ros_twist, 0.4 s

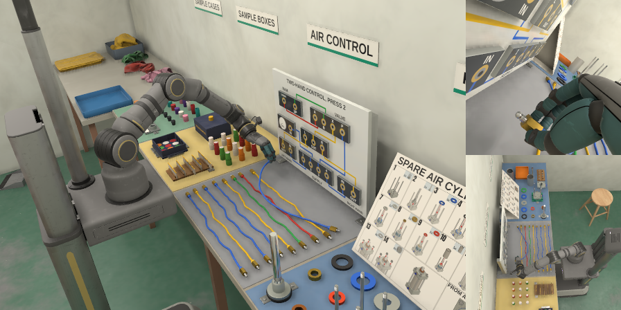R 571 -9 78, 19 -33 -92, -1 -94 34, 8, tips 12 29 104, 19 49 105, 4 50 104. Base. Camera -108 -1256 881, 35 81 -48, 88 -45 -12

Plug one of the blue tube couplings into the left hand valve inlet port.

twist: {linear: {x: 0.077, y: -0.009, z: 0.010}, angular: {x: -0.02, y: -0.07, z: -0.15}}
gripper: {position: 0.000}
thumb: {thumb_x: 0.002, thumb_y: 0.002, thumb_z: 0.000}
index: {index_x: 0.000, index_y: 0.000, index_z: 0.000}
middle: {middle_x: 0.000, middle_y: 0.000, middle_z: 0.000}
cmd_vel: {linear: {x: 0.000, y: 0.000}, angular: {z: 0.000}}
